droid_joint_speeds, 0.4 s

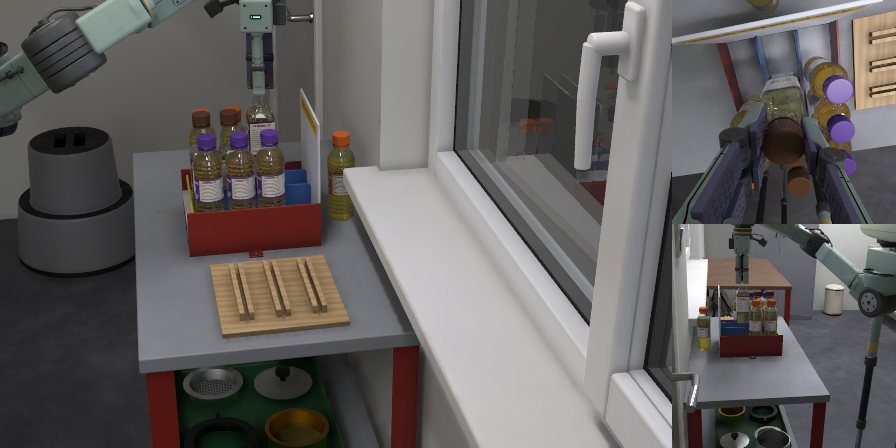R joints 77 116 -71 85 116 -110 43, 660 -230 268, 0 0 -100, -42 -91 0, 27. Torso joints 612. Base. Camera 61 -1822 816, 38 82 -43, 91 -42 0

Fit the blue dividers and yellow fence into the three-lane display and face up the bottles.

[0.09, -0.13, -0.06, 0.25, -0.08, 0.15, 0.10, 0.84, 0.001, 0.000, 0.000, 0.000]
